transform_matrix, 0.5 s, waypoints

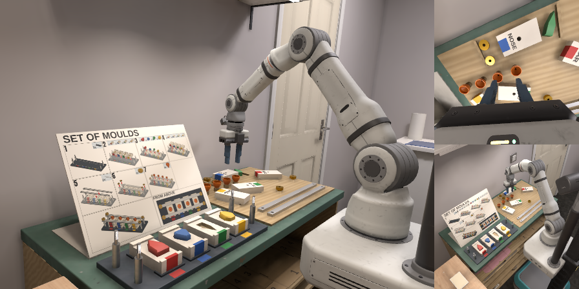R 631 -137 994, 0 1 -100, -26 -97 -1, 40. Base. Camera -123 848 1286, 64 -75 -18, -75 -66 6
matrix: 0.966 -0.257 -0.004 0.631 -0.257 -0.966 0.007 -0.137 -0.005 -0.006 -1.000 0.994; gripper: 0.040
base: 0.000 0.000 0.000

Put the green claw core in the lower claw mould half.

matrix: 0.893 -0.450 -0.001 0.701 -0.450 -0.893 0.006 -0.281 -0.004 -0.005 -1.000 0.943
